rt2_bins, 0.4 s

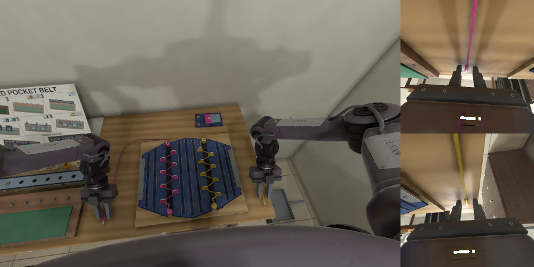R 306 -286 858, -61 2 -79, -2 -100 0, 26. L 303 337 857, -61 6 -79, -10 -100 0, 26. Base. Camera 129 -8 1591, 56 -7 -82, -12 -99 0

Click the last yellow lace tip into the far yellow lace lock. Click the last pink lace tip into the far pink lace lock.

0 128 128 127 128 128 127 194 128 128 128 128 128 128 194 128 128 128
